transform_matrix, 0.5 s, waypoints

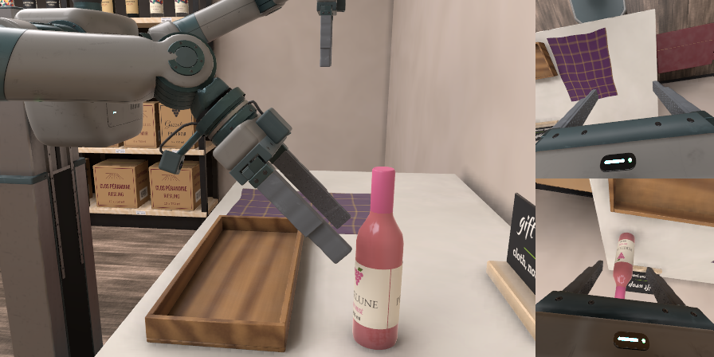R 638 -548 138, 71 -1 -71, 1 100 0, 100. L 599 179 330, 0 0 -100, 0 100 0, 128. Base. Camera 637 -1078 333, -15 96 -24, 99 15 -1
right matrix: -0.709 0.007 0.705 0.638 0.002 1.000 -0.008 -0.548 -0.705 -0.004 -0.709 0.138; gripper: 0.100
left matrix: -1.000 -0.001 -0.001 0.599 -0.001 1.000 0.001 0.179 0.001 0.001 -1.000 0.330; gripper: 0.128
base: 0.000 0.000 0.000

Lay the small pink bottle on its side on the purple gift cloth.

right matrix: -0.708 0.008 0.706 0.657 0.003 1.000 -0.008 -0.548 -0.706 -0.004 -0.708 0.120; gripper: 0.090
left matrix: -1.000 -0.001 -0.001 0.599 -0.001 1.000 0.000 0.179 0.001 0.000 -1.000 0.330
